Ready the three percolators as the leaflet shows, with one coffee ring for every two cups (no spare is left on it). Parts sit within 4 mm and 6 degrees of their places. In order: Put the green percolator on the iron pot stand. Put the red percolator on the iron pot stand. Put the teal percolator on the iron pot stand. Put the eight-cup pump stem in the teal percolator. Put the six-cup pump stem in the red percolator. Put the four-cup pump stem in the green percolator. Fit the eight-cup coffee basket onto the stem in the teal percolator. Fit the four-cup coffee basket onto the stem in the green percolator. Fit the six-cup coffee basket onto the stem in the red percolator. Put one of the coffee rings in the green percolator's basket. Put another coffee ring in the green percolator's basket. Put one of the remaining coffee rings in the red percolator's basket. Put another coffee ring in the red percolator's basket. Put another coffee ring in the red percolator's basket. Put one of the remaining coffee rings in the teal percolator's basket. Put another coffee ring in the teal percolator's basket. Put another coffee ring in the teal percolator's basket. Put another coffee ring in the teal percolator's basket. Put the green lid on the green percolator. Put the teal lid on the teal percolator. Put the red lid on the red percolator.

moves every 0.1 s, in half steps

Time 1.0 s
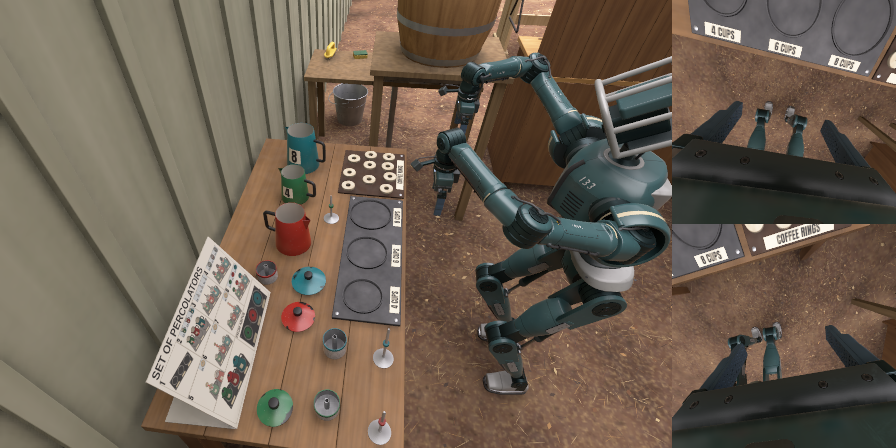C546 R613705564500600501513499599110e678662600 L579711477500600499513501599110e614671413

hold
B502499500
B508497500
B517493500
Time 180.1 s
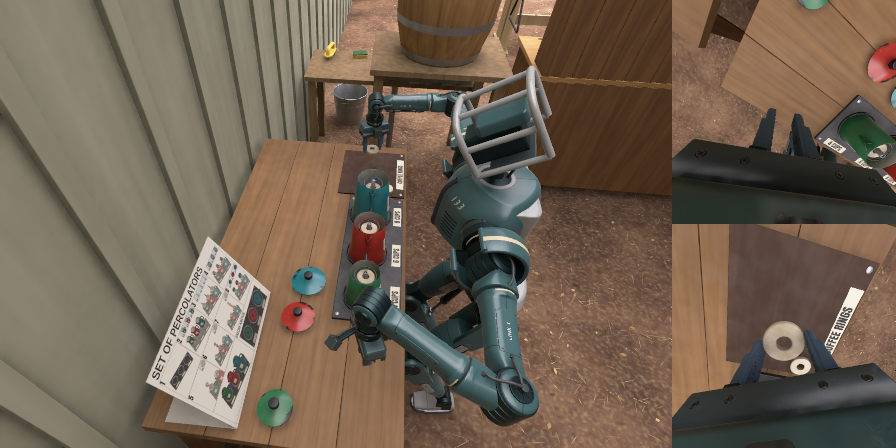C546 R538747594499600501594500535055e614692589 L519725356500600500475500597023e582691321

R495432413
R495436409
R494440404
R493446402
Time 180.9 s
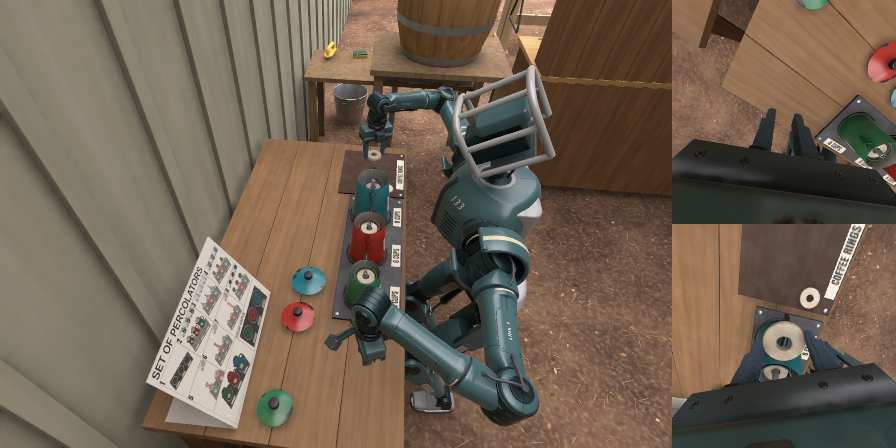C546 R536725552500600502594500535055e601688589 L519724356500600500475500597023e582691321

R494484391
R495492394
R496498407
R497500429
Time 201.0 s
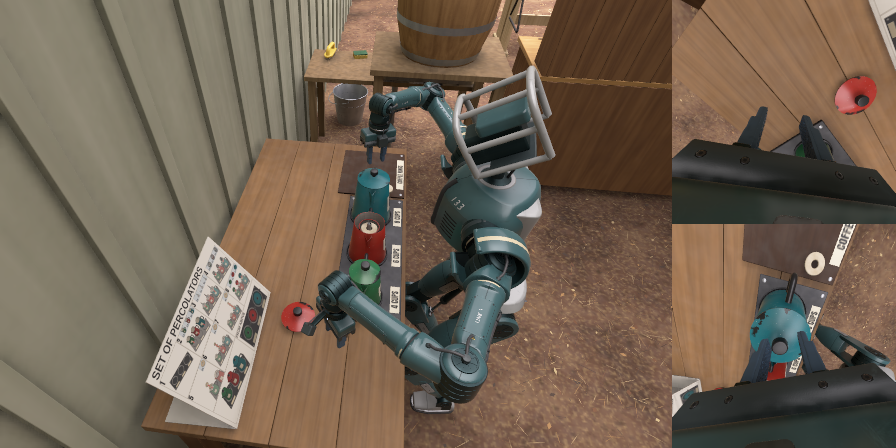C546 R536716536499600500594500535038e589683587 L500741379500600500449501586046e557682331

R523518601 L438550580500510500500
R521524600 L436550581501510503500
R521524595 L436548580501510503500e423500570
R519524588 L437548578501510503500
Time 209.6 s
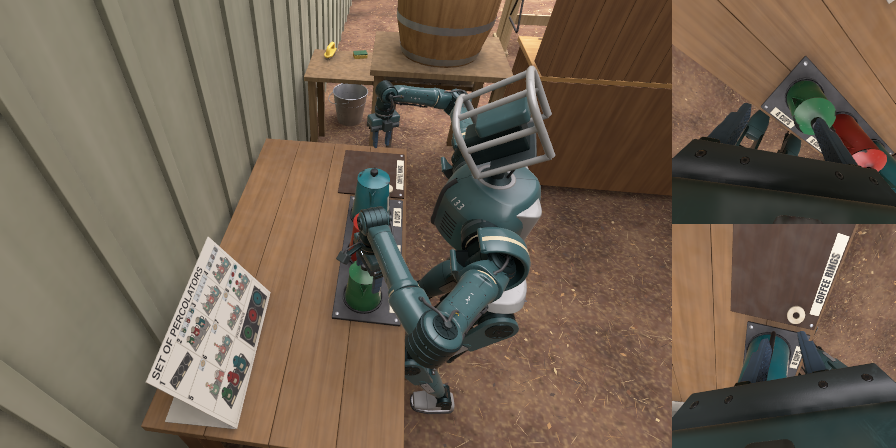C546 R543724569500600500594500535038e613691589 L523722409500600500463500593087e547671340

L491506386497500501500
L491508386
L490508385
L490508385
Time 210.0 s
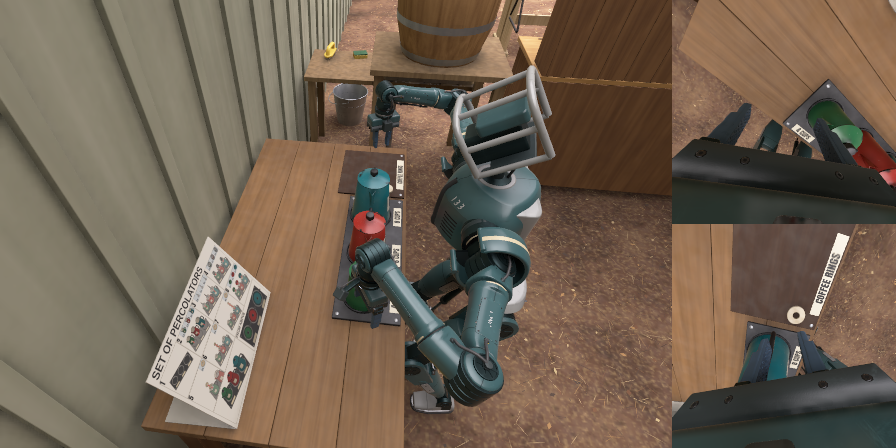C546 R543724569500600500594500535038e613690589 L521723384500600500463500593087e565681327

L491508388
L490506390
L490506394
L491506412
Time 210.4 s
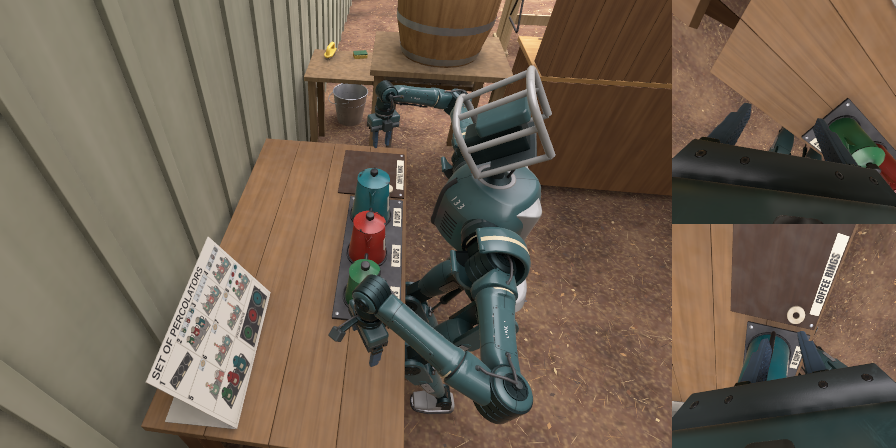C546 R544724569500600500594500535038e613690589 L519725361500600500463500593087e579689322

L495504439
L495500470
L498500490
hold
hold
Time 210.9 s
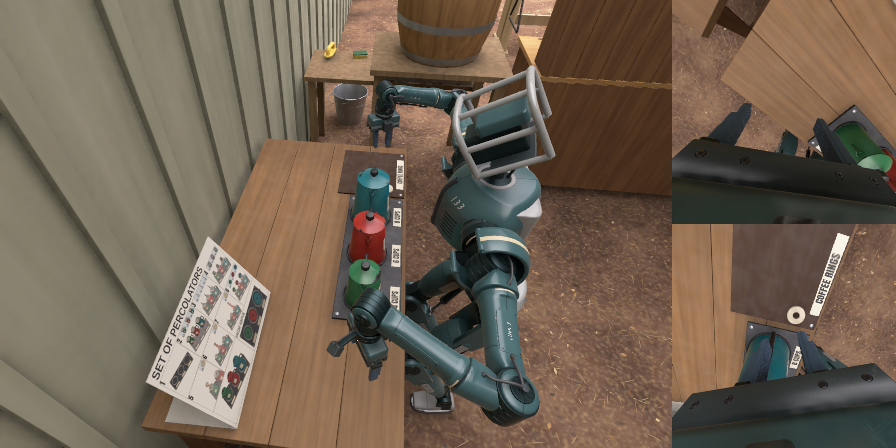C546 R543724569500600500594500535038e613690589 L519725355500600500463500593087e582691321

L502502520500500500460
L503504545500500500460
L502504572500500500460
L503504592
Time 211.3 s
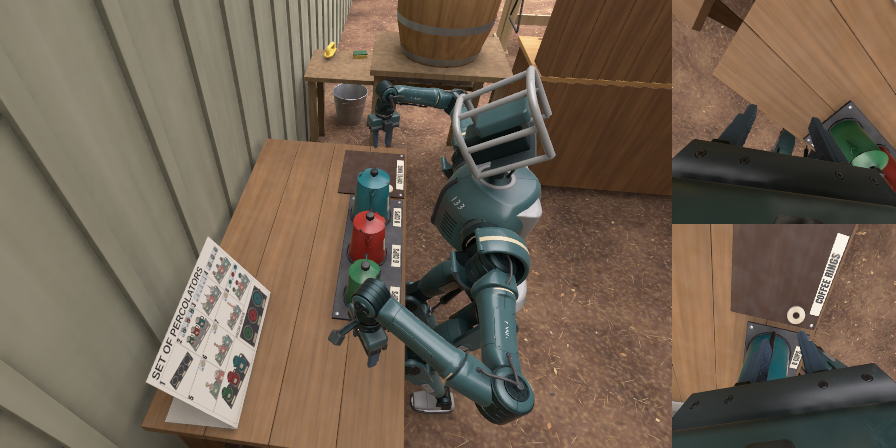C546 R544724569500600500594500535038e613690589 L519725364500600499463501593068e579689322

L507506603e445468518
L508506605
L506504604
L505506606
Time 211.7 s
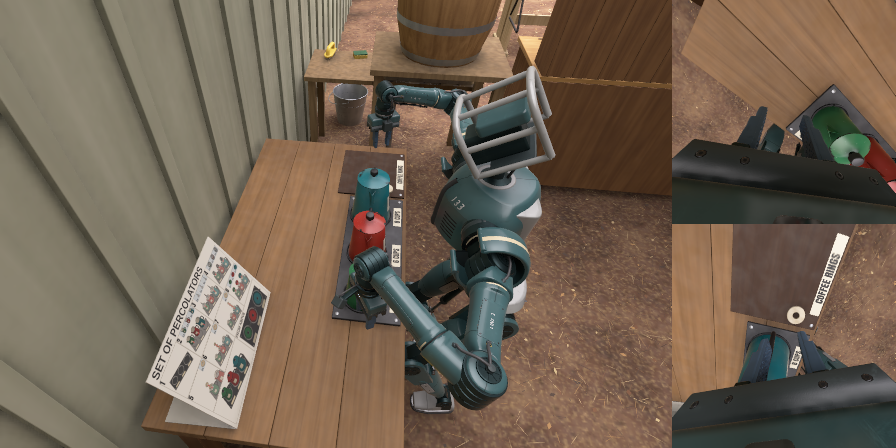C546 R544724569500600500594500535038e613691589 L521727386500600499463501593046e565682327

L505506606
L506506604e420462557
L507504607e420458566
L505504606e423462574
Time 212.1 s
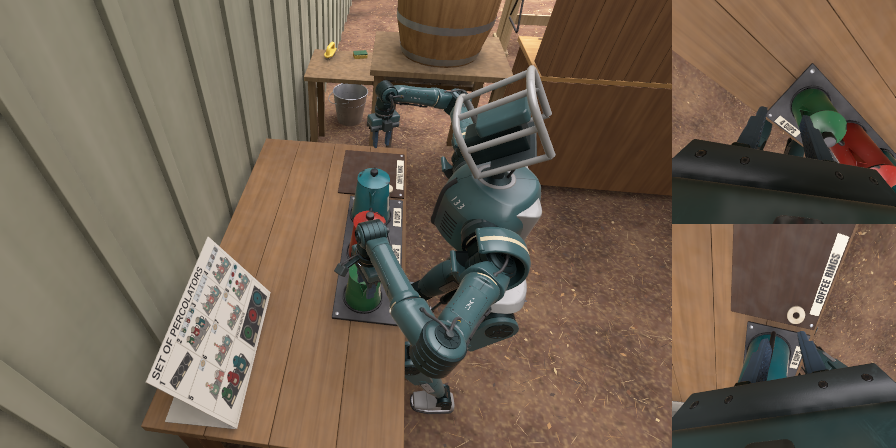C546 R543724569500600500594500535038e613690589 L522728409500600499463501593046e547673339

L505506602e429470581
L505506597
L504504578
L503502555
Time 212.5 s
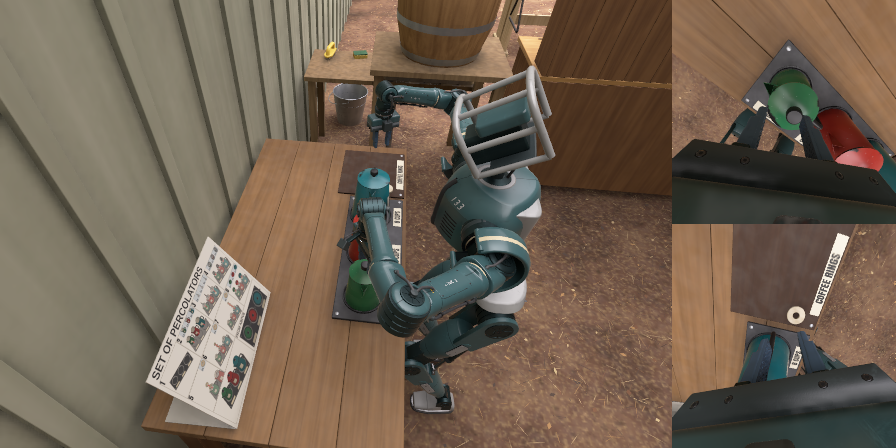C546 R543724569500600500594500535038e613691589 L524729429500600499463501593046e534668356

L500500526
L499500508
hold
hold
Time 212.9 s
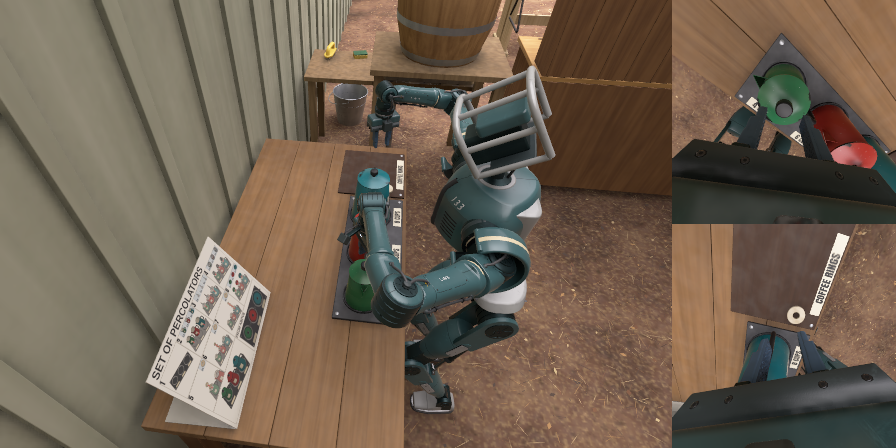C546 R543724569500600500594500535038e613691589 L524729433500600499463501593046e532668359

L500520500
L498540499
L498544499
L499536502
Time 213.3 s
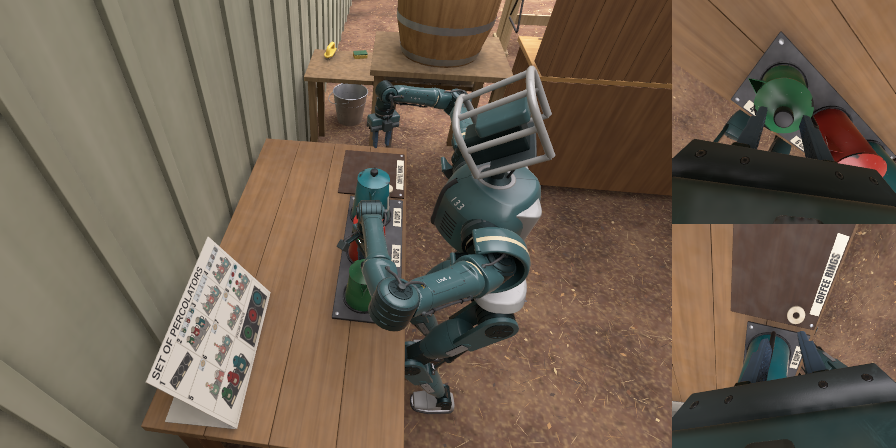C546 R543724569500600500594500535038e613691589 L523737433500600499463501593046e531671359

L502520501
hold
hold
L500500500500500500472
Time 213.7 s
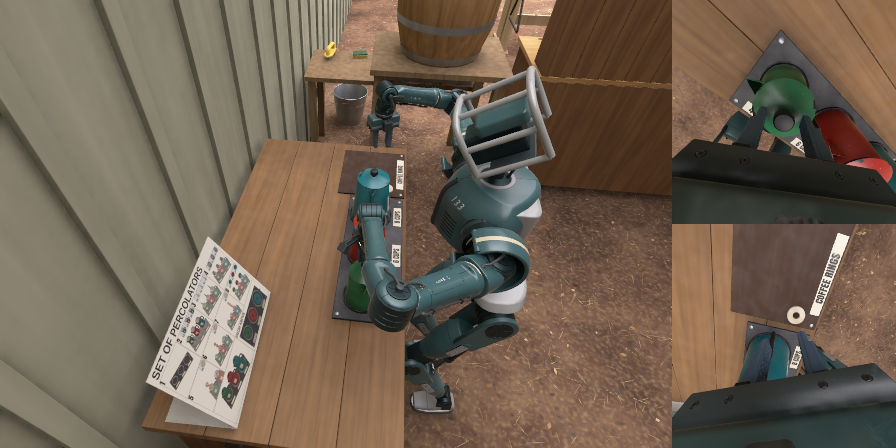C546 R543724569500600500594500535038e613691589 L524738433500600499463501593045e530672359

hold
hold
hold
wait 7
L497500501
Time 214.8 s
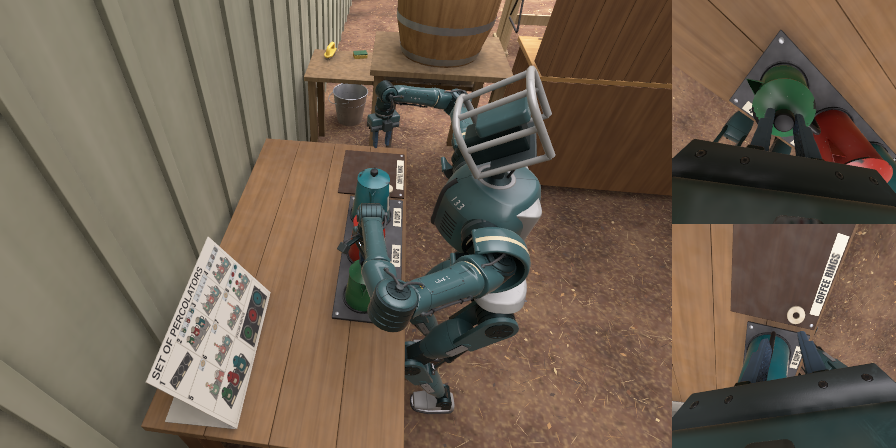C546 R543724569500600500594500535038e613691589 L524738433500600499463501593027e530672359

L497500503
L495500502
L495500502
hold
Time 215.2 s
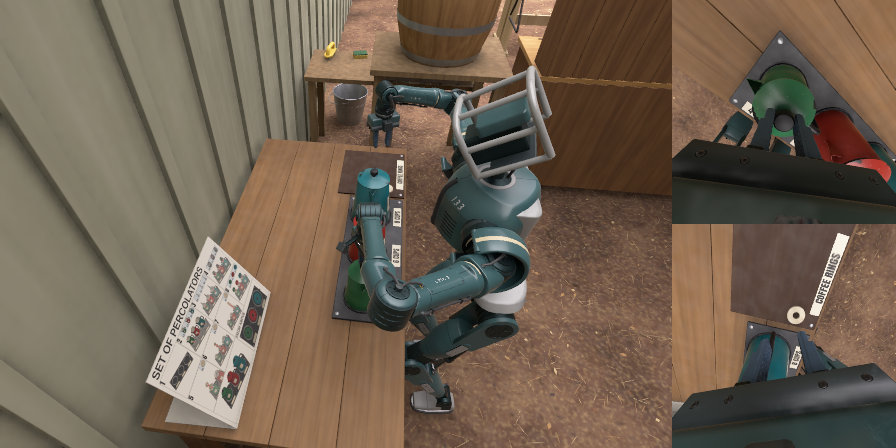C546 R544724569500600500594500535038e613691589 L523738433500600499463501593027e530672360

L497500501
hold
hold
L500500500e502492501
L502500501
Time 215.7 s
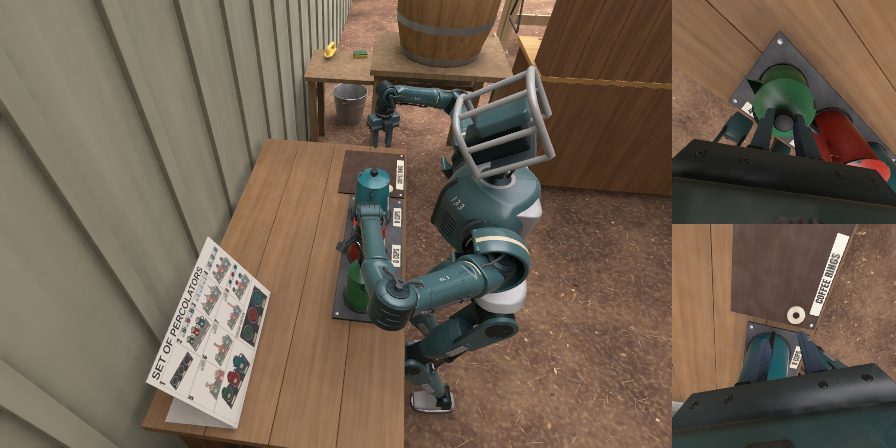C546 R543724569500600500594500535038e613691589 L523738433500600499463501593027e530672360

hold
L502500501500500500511
hold
L501500498
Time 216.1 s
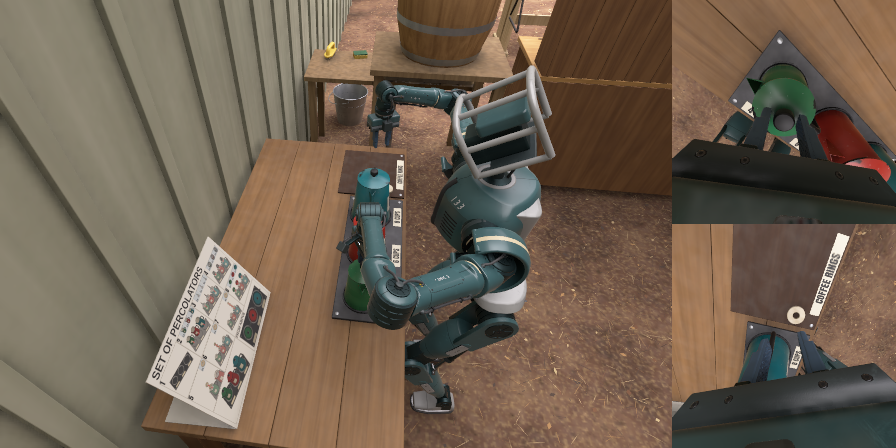C546 R543724569500600500594500535038e613690589 L523738433500600499463501593036e530671360

hold
hold
hold
L500498500
L500482500
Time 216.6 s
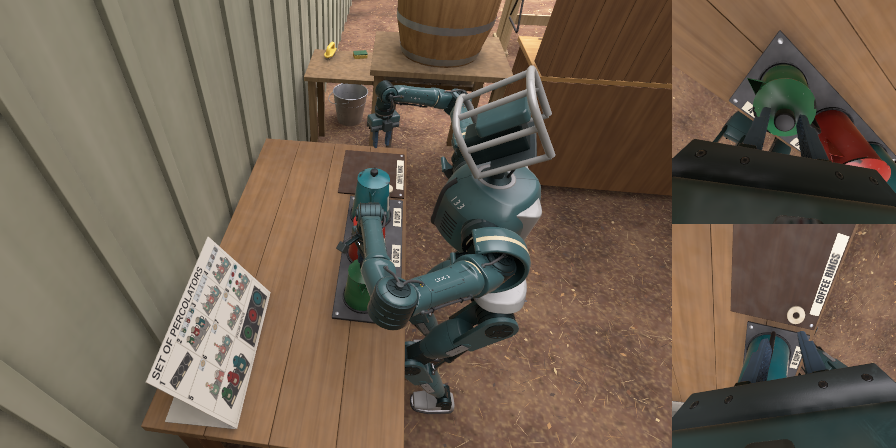C546 R543724569500600500594500535038e613690589 L523738433500600499463501593038e530671360

L500466496
L499462471
L497468445500500500540
L496480420500500500540
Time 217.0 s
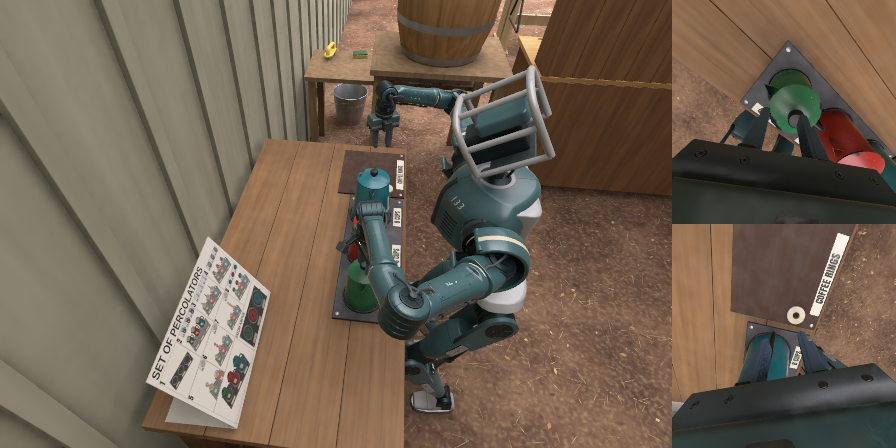C546 R543724569500600500594500535038e613690589 L523731425500600499463501593043e535670354

L494486404500500500540
L495490398500500500540e574522422
L494492396e579522429
L495492398
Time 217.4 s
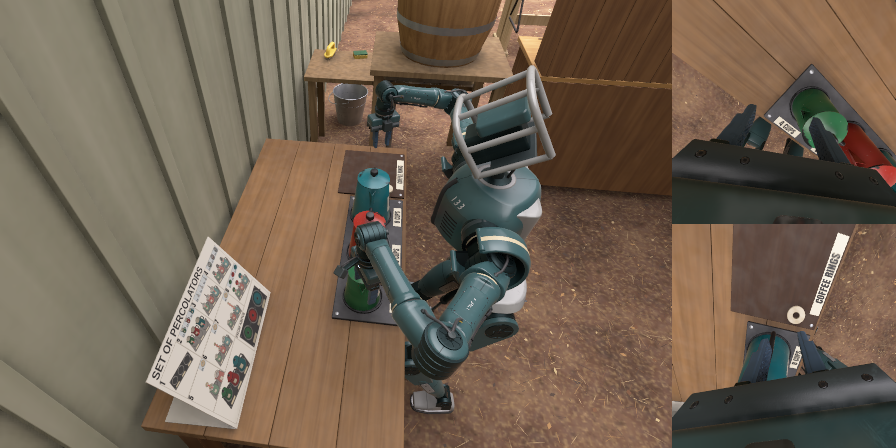C546 R544724569500600500594500535038e613690589 L521728403500600500463500593079e550675337

L494492396498500499500
L494492396
L494492396
L494492396
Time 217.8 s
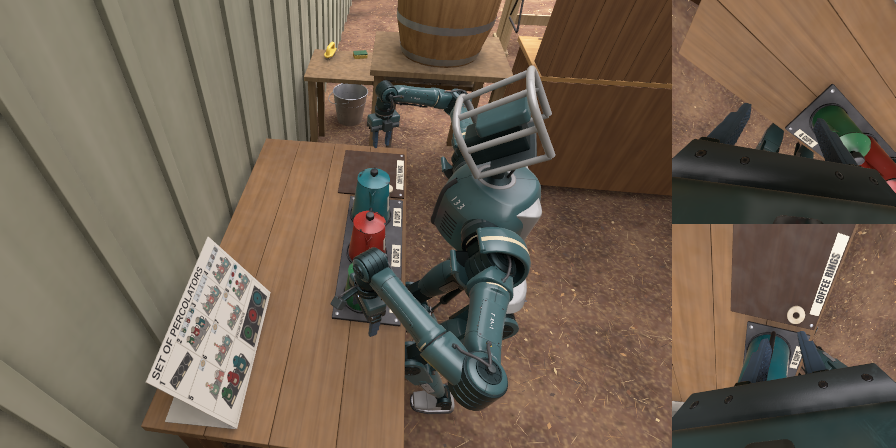C546 R543724569500600500594500535038e613691589 L520727384500600500463500593088e567683326

L495492398
L494492400
L494492406
L495494424
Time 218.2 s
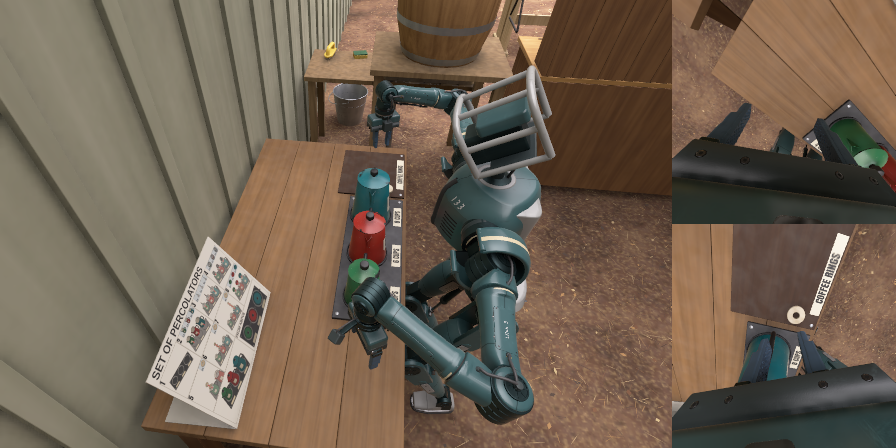C546 R544724569500600500594500535038e613691589 L519725360500600500463500593088e580690322

L497496449
L498498473
hold
hold
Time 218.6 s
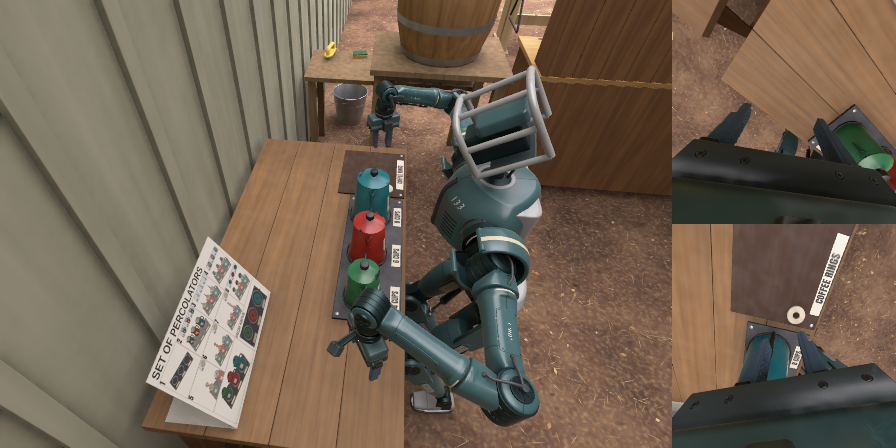C546 R543724569500600500594500535038e613691589 L519724355500600500463500593088e582691321

hold
hold
hold
hold
